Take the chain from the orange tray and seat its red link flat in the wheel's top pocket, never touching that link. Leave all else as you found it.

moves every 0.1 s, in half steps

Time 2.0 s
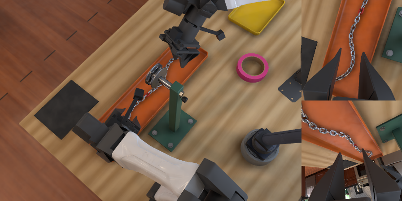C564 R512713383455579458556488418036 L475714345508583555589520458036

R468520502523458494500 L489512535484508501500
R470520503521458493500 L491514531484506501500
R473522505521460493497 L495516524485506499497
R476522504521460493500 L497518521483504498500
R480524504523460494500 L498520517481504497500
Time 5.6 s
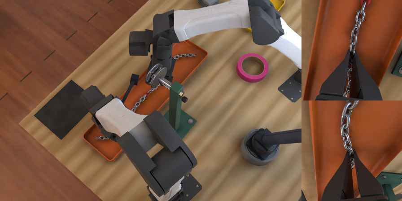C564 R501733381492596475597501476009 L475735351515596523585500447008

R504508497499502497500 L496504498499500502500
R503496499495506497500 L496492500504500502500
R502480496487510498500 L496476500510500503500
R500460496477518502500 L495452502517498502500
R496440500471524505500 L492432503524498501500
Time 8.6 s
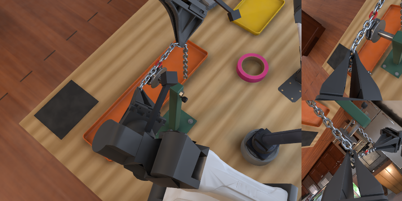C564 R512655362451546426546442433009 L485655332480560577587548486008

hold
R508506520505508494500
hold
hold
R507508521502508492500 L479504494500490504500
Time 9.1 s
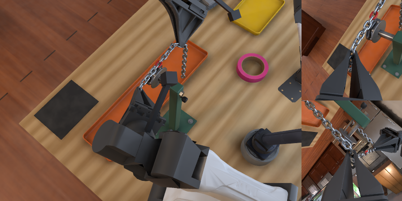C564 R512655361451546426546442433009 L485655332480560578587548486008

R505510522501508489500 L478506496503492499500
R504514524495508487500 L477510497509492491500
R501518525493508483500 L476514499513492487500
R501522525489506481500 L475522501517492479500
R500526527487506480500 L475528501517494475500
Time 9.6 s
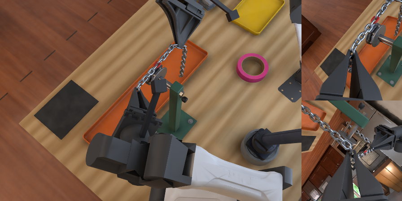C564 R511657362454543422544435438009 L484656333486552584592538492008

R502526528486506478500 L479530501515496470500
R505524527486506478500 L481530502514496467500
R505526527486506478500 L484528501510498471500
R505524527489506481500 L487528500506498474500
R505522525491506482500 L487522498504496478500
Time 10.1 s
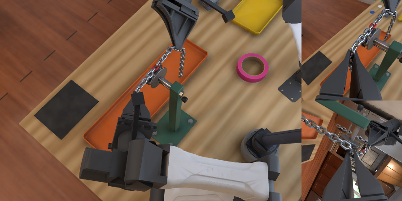C564 R510660362459538417539425447009 L484661334499544590599514494008

R506518523495508484500 L487516496503496486500
L487510496503496495500
L486506497
hold
hold
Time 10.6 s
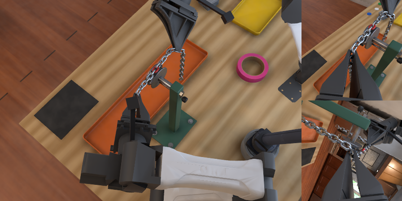C564 R510661362461537416538423449009 L484662334501542591599509495008

hold
hold
hold
hold
hold
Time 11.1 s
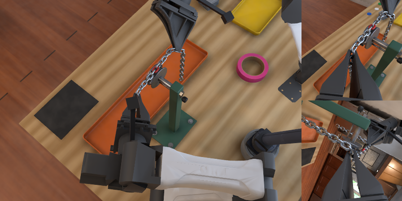C564 R510661362461537416537423449009 L484662334501542591599509495008

hold
hold
hold
hold
hold
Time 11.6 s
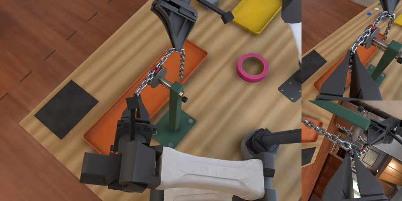C564 R510661362461537416537423449009 L484662334501542591599509495008

R511512523 L482506505499498502500
R515516523 L479510510
R518516522 L478512514
R517514520 L479512512
R515518519503506495500 L479514507500498504500
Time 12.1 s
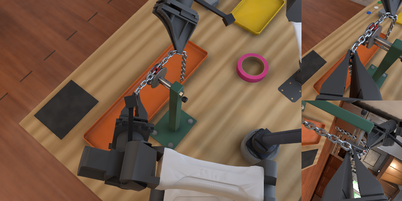C564 R512664362461537416537422449009 L482665335502543590599508493008

R511526519 L485522504500502504500
R504544511503502490500 L493536510496512507500
R495560502503498490500 L500550518492522507500
R484568488504492491500 L510556529488530510500
R474572476504490493500 L523556538488534510500
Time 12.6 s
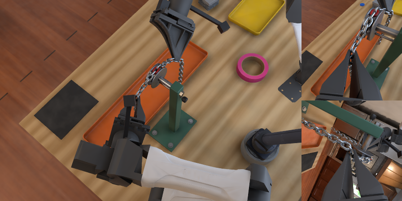C564 R509672360464536414540423451009 L483674339514547587597511479008

R474566471504490493500 L526544537492532512500
R476556477505492494500 L521532530494524508500
R485548490 L512520521496514504500
R485546499
hold
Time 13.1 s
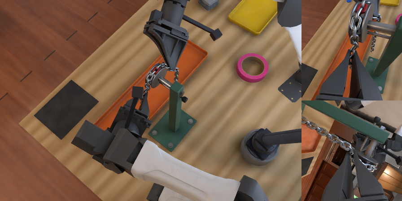C564 R507674356469534411544422456009 L487678344524550583592516464008

hold
hold
hold
R487542503511502492522 L495510502496496498522
R487532503 L495508502
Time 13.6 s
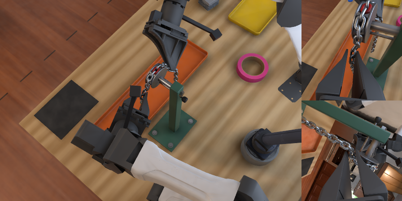C564 R507675356469535412543422454026 L487678344523550583592515465026

R491518505510502494524 L496504500497498501524
R502498514506504496500 L490502488497492505500
R512486526506506501514 L481500475497486510514
R519488538507506504500 L471496459498478517500
R525488553506508505514 L468496448499472520514
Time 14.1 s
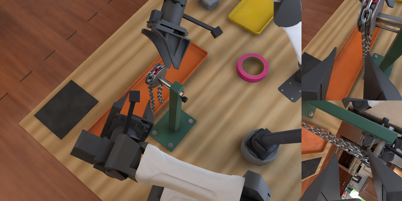C564 R508677360468540414539423449064 L483679339512552584594520474064

R532490561507510504500 L466494443498470521500
R532494561506510501508 L466492443498470521508
R528496552506510501500 L471490450500474518500
R524498541 L477492460500478513500
R518498527502504501500 L488494474500486509500
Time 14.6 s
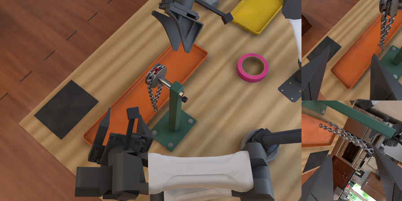C564 R514675371462542418537425444075 L476678329487554583594533493075

hold
hold
hold
hold
hold
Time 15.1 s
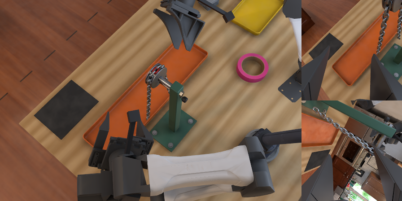C564 R514676372461543418536425444075 L476678328486554583594533495075

hold
hold
hold
hold
hold
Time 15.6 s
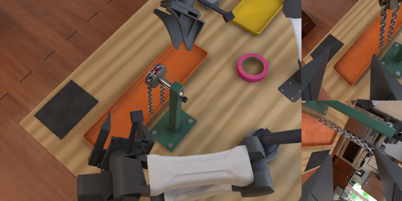C564 R514676372461543418536425444075 L476678328486554583594533494075

hold
hold
hold
hold
hold
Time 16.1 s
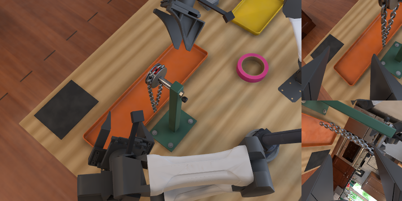C564 R514676372461543418536425444075 L476678328486554583594534494075

hold
hold
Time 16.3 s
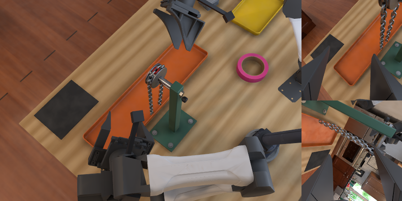C564 R514676372461543418536425444075 L476678328486554583594534494075

hold
hold
hold
hold
hold
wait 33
done
